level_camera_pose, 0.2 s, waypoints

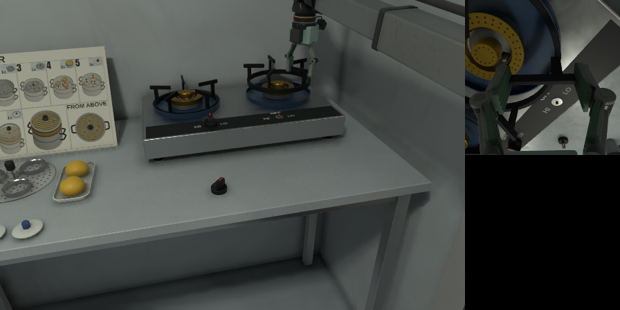R 196 349 1116, -2 100 1, 75 2 -67, 65. Camera 531, -1 50 87, 100 3 0
R549587529498600501575502433065

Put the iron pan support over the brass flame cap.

R549594529499600501575502434055
